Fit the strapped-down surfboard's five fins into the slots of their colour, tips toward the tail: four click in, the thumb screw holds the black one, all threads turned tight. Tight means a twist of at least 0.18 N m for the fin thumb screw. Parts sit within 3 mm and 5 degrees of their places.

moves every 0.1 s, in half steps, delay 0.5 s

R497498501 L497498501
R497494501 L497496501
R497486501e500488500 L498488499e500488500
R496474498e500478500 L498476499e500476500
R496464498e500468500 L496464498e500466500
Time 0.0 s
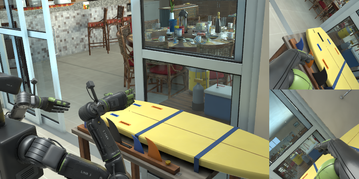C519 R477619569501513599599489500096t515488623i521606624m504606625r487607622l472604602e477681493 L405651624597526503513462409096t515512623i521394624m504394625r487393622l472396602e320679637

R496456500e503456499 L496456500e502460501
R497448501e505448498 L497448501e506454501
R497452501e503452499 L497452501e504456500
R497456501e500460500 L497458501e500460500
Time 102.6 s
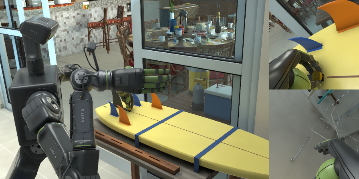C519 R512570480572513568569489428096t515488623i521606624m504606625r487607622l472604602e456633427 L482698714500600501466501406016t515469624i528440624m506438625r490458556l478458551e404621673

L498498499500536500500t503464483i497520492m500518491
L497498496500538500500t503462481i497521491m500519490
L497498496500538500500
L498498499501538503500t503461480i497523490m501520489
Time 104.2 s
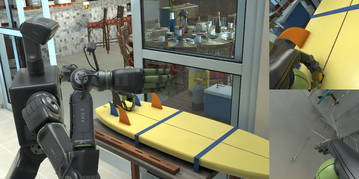C519 R512570481572513568569489428096t515488623i521606624m504606625r487607622l472604602e456633427 L482699715500600500401500489016t512469623i528440624m510436625r490457556l478458551e401623672

Lt508457476i494522489
Lt503476491i494512495m500512494
Lt499500500i499499500m499501500
Lt500502500i500497500m498498500
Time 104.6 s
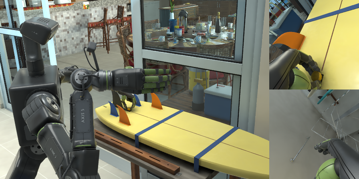C519 R512570480572513568569489428096t515488623i521606624m504606625r487607622l472604602e456633427 L482698714500600500400500500017t514469624i525438625m504438625r490457556l478458551e404625672

Lt500504500i500495500m499496500
Lt500508500i500491501m500492500r500501502l500501501
Li498492501m501491500r500502506l501503503
Lt500504500i497495500m502496500r500501504l501502506
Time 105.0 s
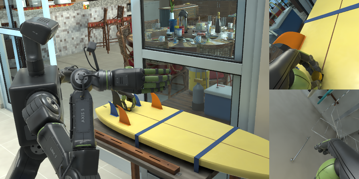C519 R512570481572514568569489428096t515488623i521606624m504606625r487607622l472604602e456633427 L482699714500600500400500499016t515469624i527440624m506438625r490457556l478458551e404625672

Li497499500r500503504l500501504
L499498497503488499500t500499500r500501505l500500502
L499498497502464501500l500500502
L496498498500448500500e474466511
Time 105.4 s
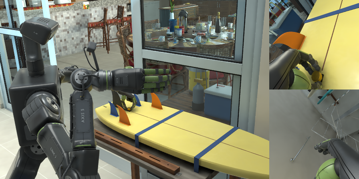C519 R512570480572513568569489428096t515488623i521606624m504606625r487607622l472604602e456633427 L482698714500600500400500499026t515474624i527434625m504433625r490457556l478458551e404625672

L496496498499444497500r500500502
L496496498498446499500l500500502
L499498497498450499500r500500501
L501498498501462498500
